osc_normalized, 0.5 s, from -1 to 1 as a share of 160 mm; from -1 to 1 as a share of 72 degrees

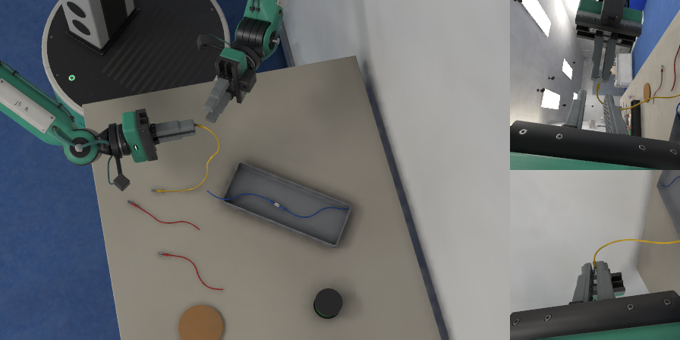R 516 -431 188, 74 67 9, 21 -10 -97, 7. L 533 -376 190, 11 -99 13, 21 -10 -97, 26. Camera 947 -979 1703, -17 33 -93, 84 54 4

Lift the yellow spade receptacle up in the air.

[0.012, 0.021, 0.004, 0.002, 0.000, 0.003, 1.00, -0.003, 0.000, 0.000, 0.000, 0.000, 0.000, 0.54]
